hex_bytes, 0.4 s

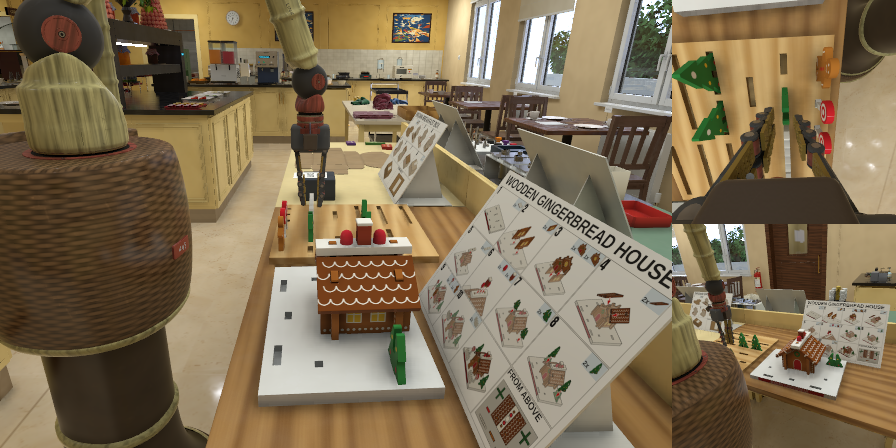R -59 321 1041, 0 100 -1, -100 0 -4, 27. Base. Camera 445, 0 35 94, 100 -1 0

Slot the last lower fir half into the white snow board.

7F1806A617FC7EC7FFCB2800800800
